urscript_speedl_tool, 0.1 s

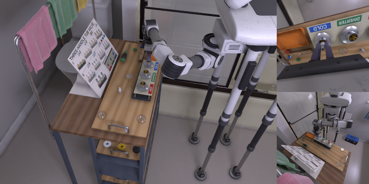R 80 971 1224, 1 100 0, -19 0 -98, 16. Camera 1096, 1 72 69, 100 -2 0

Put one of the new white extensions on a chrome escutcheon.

speedl(in_tool([0.003, 0.000, 0.038, 0.00, 0.00, 0.00]), a=5)
rq_move(231)
